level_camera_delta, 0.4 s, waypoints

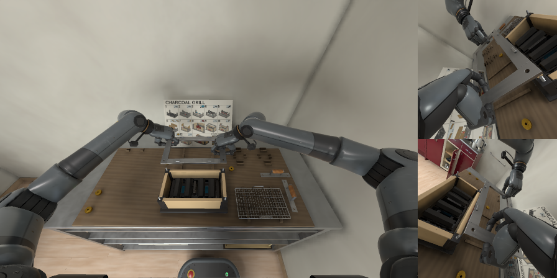R 64 518 415, -1 100 1, -98 -1 19, 11, tips 17 27 107, 26 64 109, 6 45 64, -13 42 57. L -199 517 477, 0 98 21, -98 3 -18, 11, tips 17 -27 108, 25 -64 109, 6 -45 63, -14 -43 56. Base. Head 0 45. Camera 694, 0 71 71, 100 0 0

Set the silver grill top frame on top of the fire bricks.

R500503360500500501489t502513495i499485493m500500500r500499501 L501504360500500500489t502486493i499515492m500500500r500500500 B500500500 E500501
